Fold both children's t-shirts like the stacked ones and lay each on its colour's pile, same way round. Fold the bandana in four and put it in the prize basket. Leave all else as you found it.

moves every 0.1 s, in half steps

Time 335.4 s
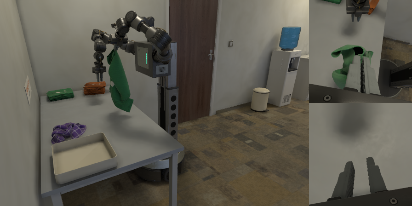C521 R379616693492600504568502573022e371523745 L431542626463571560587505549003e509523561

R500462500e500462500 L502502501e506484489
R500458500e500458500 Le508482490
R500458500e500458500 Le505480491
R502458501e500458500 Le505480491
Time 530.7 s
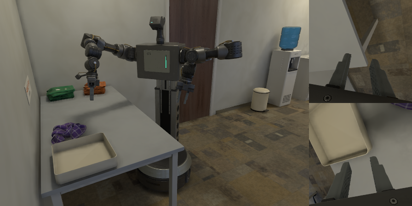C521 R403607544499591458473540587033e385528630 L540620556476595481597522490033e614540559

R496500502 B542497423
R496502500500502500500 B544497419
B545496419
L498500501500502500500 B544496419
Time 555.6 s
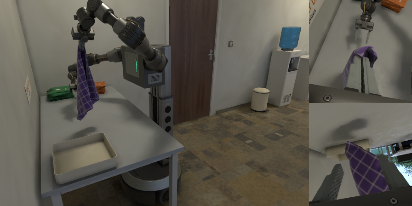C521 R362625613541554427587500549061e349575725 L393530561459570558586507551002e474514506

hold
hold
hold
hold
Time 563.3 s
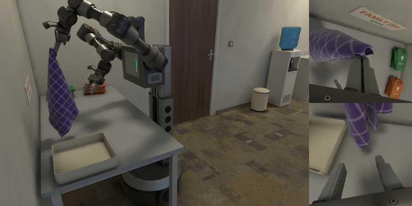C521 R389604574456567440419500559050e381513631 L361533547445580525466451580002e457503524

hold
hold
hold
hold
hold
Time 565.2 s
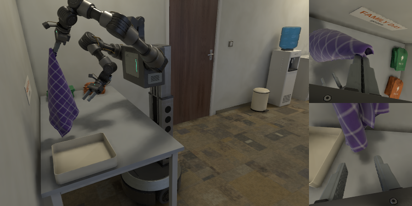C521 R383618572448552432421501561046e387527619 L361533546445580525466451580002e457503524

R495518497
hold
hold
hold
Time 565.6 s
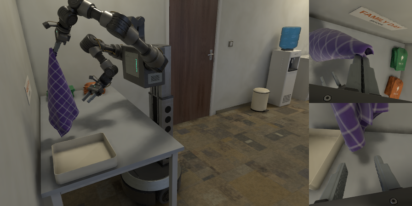C521 R383618572447551432421501561046e390530616 L361533547445580525466451581002e457503524

hold
hold
R498500499
hold
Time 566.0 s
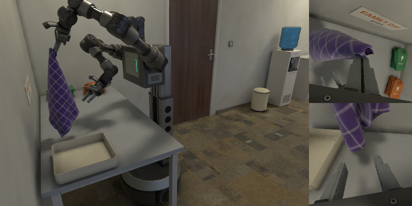C521 R383618571447551432421500561046e390530616 L361533547445580525466451580002e457503524

hold
hold
hold
hold
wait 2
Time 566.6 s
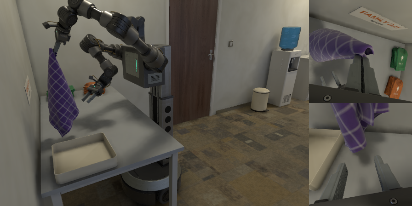C521 R383618571447551432421500561046e389530616 L361533547445580525466451580002e457503524

R491480504495494504489
R482462505491490506500
R474450507487488509500
R475450510487488509500
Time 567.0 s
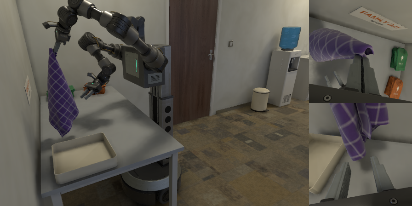C521 R379611572450544426417501556035e386527619 L361533547445580525466451580002e457503524

R473448509487488509500e471470538
R476452508489490510500e461474542
R483468504e470484533
R493488503496498502500e484496514
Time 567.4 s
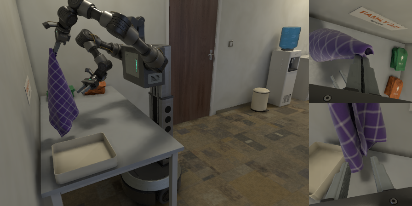C521 R376604574452537421414499552035e380522627 L361533547445580525466451580002e457503524

Re498498503
hold
hold
R500500500
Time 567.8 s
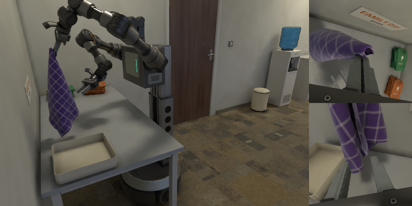C521 R375604574452537420414500552035e380522627 L361533546445580525466451580002e457503524

hold
hold
hold
R499502497500500500491
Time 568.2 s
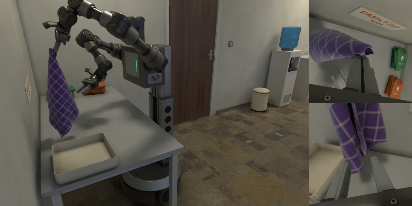C521 R375604574452537420414500552035e380522626 L361533547445580525466451580002e457503524

R493508488501498498500
R482512479
R473512476
R476514475e442528558
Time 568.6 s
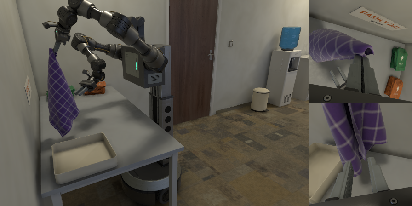C521 R371606570452538421414500552026e365528639 L361533547445580525466451581002e457503524

R482510472e466518535
R488508471e480512520
R489508469e487510513
R484508473e492510505
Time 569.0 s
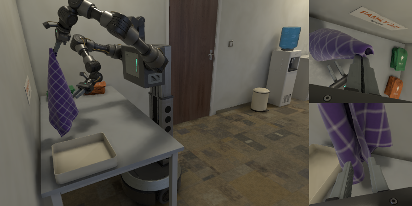C521 R368608564452537420414500551026e361531644 L362533546445580525466451580002e457503524

R483510475e488518507
R485508476e484526511
R492504483e487520509
Re494508506
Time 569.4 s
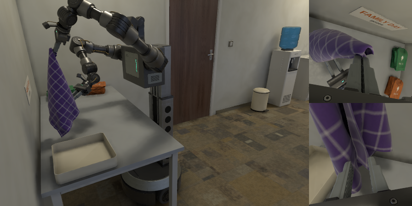C521 R366610560453538420414500551026e358535645 L361533547445580525466451580002e457503524

R503500499
hold
hold
hold
hold
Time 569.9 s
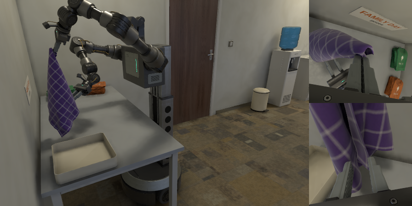C521 R366610560453538420414500551026e358535646 L361533547445580525466451580002e457503524

hold
R499498502500500500511
R495498504
R494500506502502501500
R494500506
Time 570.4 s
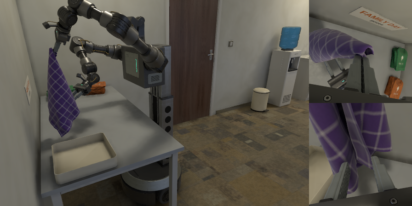C521 R365610560452538421414500551037e358535646 L361533547445580525466451580002e457503524

R496500502
R495498504
hold
R499500502
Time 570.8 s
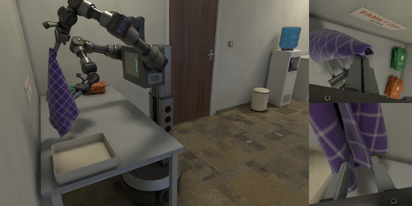C521 R364610561452538421414500552037e358535647 L361533547445580525466451580002e457503524

hold
hold
hold
hold
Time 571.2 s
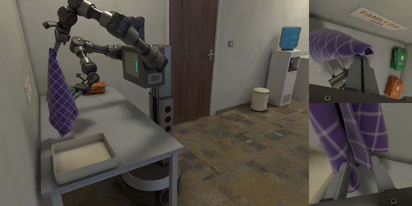C521 R364610561452538421414500552037e358535647 L361533547445580525466451580002e457503524

hold
hold
hold
hold
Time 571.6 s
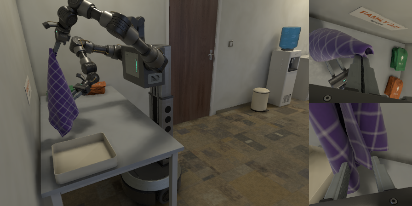C521 R364610561452538421414500552037e358535647 L361533547445580525466451580002e457503524

hold
hold
hold
hold
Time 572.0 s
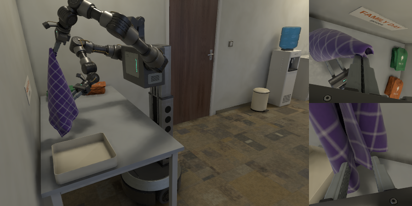C521 R364610561452538421414500552037e358535647 L361533547445580525466451580002e457503524

hold
hold
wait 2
R505496508
R509494515
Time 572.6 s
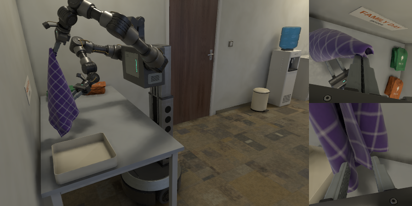C521 R365610561452538421414500552037e357535647 L361533547445580525466451580002e457503524

R511492519497500501500
R510494521
R511494519
R510494518
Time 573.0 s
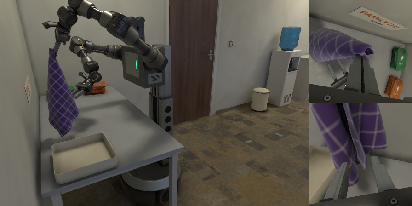C521 R367608566452537420414500552037e357535648 L361533547445580525466451580002e457503524

R507496512
hold
hold
hold
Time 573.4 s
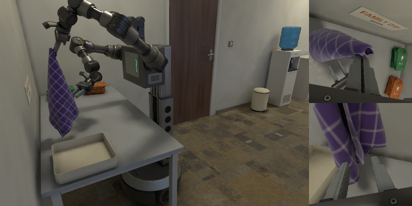C521 R368608567452537420414500552037e357535648 L361533547445580525466451580002e457503524

hold
hold
hold
hold
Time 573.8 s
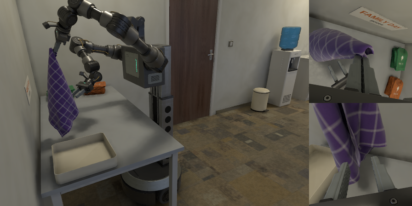C521 R368608567452537420414500552037e357535648 L361533547445580525466451580002e457503524

hold
hold
hold
hold
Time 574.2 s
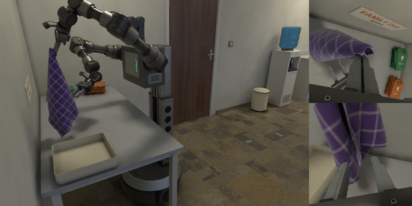C521 R368608567452537420414500552037e357535648 L361533547445580525466451580002e457503524

hold
hold
hold
hold
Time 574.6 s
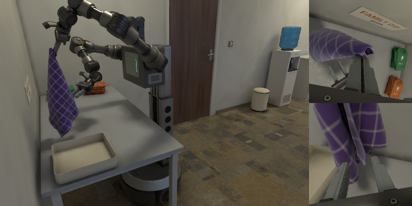C521 R368608567452537420414500552037e357535648 L361533547445580525466451580002e457503524

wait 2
R499500494500500500496
R496502491
R494504487
R492504486
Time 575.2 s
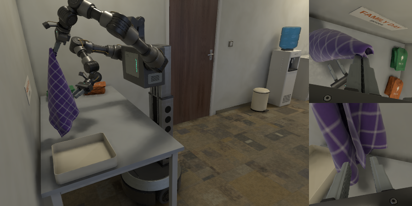C521 R367608565452537420414500552033e357535648 L361533547445580525466451580002e457503524

R492502486
R494502487501498498500
R494502487
R493502488
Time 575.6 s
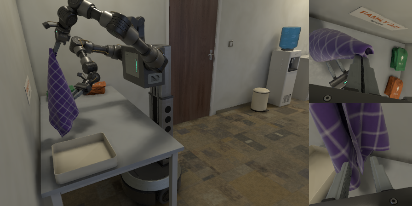C521 R365609562453538420414500551033e357535648 L361533547445580525466451580002e457503524

R495502492
hold
hold
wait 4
R501500503
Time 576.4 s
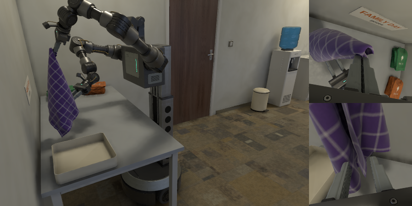C521 R365609561453538420414500551033e357535648 L361533547445580525466451580002e457503524

hold
hold
hold
R495500497500502500487
R492500495499502502476
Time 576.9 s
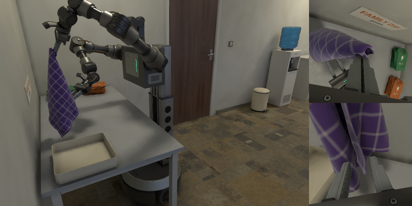C521 R365609561453538420414500551033e357535648 L361533547445580525466451580002e457503524

hold
hold
hold
R500500500500500500495
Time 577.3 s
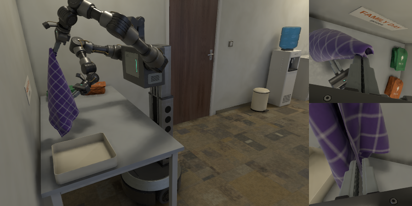C521 R364609561452537420414500552008e357535648 L361533547445580525466451580002e457503524

hold
hold
hold
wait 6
R492494521508498503500e490492522 L503500499493508503500
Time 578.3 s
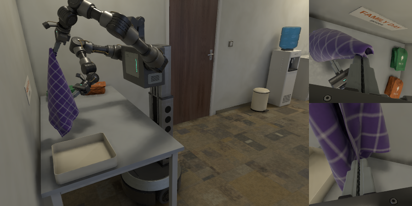C521 R364609561452537421414500552002e357536648 L361533547445580525466451581002e457503524

R482488539516496505500e481486545 L507500497486514503500
R478482550519494507500e479476555 L508498498483520504500
R478482550519492507500e488466549 L509498501483520504500
R476482549519492507500 L510498499483520504500
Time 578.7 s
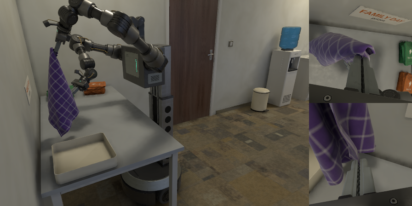C521 R359606570454545423412490547002e354531657 L363533546446581523479460589002e458501525

R477484547519492507500 L510500495483520504500
R477480544519492507500 L510500495483520504500
R480476542519492507500 L509504496483520504500
R478472543520492506500 L508502498483520504500
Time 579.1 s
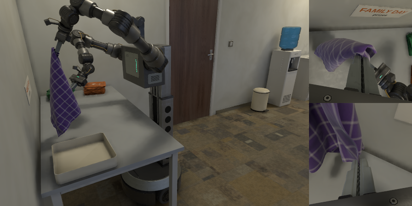C521 R355602579455552427411480540002e353524666 L364534545447582522492470595002e459500525

R479472544520492506500 L508502498483520504500
R479472541518492505500 L509502496483520504500
R479472541517490506500e496484559 L509504496483520504500
R478470538517490506500e497484557 L509504496483520504500
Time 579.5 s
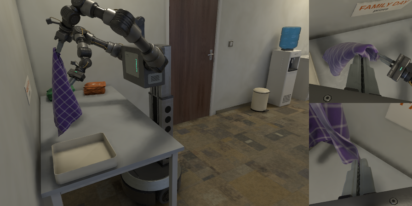C521 R352597586457559431410473533002e353517677 L366534545447583520505479598002e461499525

R480470535519490507500e504478550 L507506497483520504500
R481466533520490506500e513468544 L508508498483522504500
R483466534518490505500e515470540 L509508496483522504500
R481464533518490505500 L510506495485520502500
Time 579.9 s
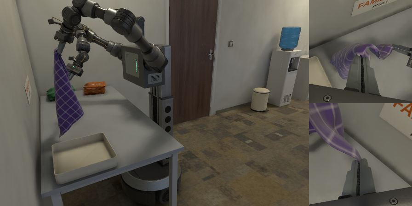C521 R348591593460565436409466523002e355512687 L367536544448583518519491598002e463498524

R481466533518490505500 L509508496485520502500
R483466530518488505500 L508512498485520502500
R486466526517488504500 L508516498483522504500
R488466523517488504500 L509516496483522501500
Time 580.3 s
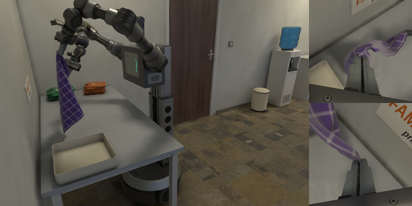C521 R344583600463572442408461510002e358507694 L369538543449584516535503594002e464498523

R486464522517488504500 L509516496485522502500
R486466522518488505500 L509516496485520502500
R486466522518488505500 L509518496485520502500e512496496
R488468519517488504500 L509520496485520502500
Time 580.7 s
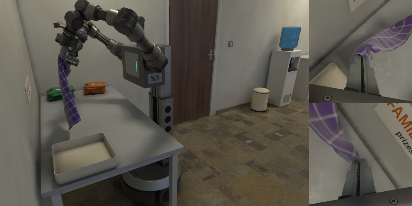C521 R342578603465577447409458499002e361502698 L371541543450586514546512588002e466498522

R491468513517486504500 L509522496485522502500
R492468512517486504500 L508526498485522502500
R494470510517486504500e522474495 L507528497485522502500
R491470511516486501500 L508528495485522502500
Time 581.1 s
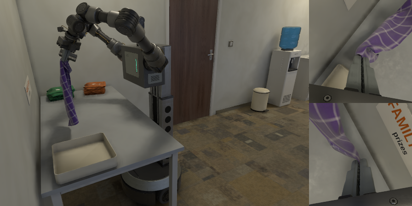C521 R340571606469583454411457484002e365498699 L372547542451586512559523577002e467498521

R494472510516486501500 L509528496486522500500
R496474507516486501500 L509530496486520500500
R498478503517486504500 L509536496486520500500
R498478499516486501500 L509540496485522502500
